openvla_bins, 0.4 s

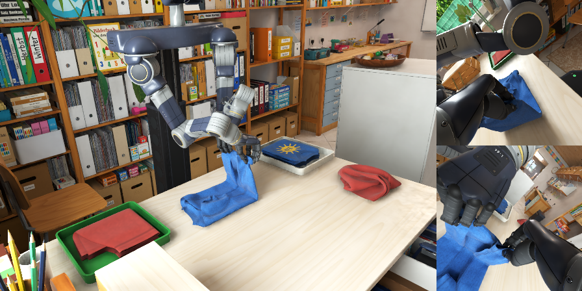R 115 51 1269, 20 85 49, 72 -47 51, 0, tips 16 35 124, 21 51 126, 4 49 127, -12 47 122, -28 49 110. L 26 15 1366, 7 91 40, 75 -31 58, 1, tips 15 -36 125, 21 -51 126, 4 -52 125, -12 -48 122, -27 -49 109. Base. Camera 717, -5 -92 -38

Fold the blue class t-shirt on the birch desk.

121 130 123 129 129 126 0 128 128 128 128 128 128 128 128 128 128 128 128 128 128 128 122 130 123 129 129 127 0 128 128 128 128 128 128 128 128 128 128 128 128 128 128 128 128 128 128
